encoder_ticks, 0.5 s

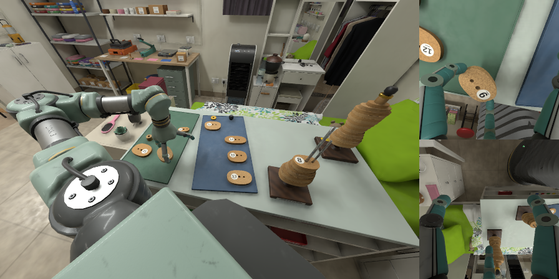R joints 143 43 -118 70 -119 148 54, 464 -367 432, 0 0 -100, 0 100 0, 142, tips 0 -82 147, 71 41 147, -71 41 147. L joints 88 100 -91 134 -126 107 -14, 253 452 77, -1 1 -100, 97 -25 -1, 130, tips 0 112 126, 47 -26 146, -47 -25 147. Torso joints 302. Base. Head 43 45. Camera 83 57 540, 52 48 -71, 68 -73 0
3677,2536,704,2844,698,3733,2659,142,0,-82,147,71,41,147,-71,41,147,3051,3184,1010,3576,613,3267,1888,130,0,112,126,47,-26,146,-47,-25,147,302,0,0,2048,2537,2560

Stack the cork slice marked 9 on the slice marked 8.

3672,2544,712,2856,698,3728,2671,142,0,-82,147,71,41,147,-71,41,147,3174,2922,1136,3560,659,3513,1649,115,0,112,126,22,-22,143,-23,-21,144,307,0,0,2048,2537,2560
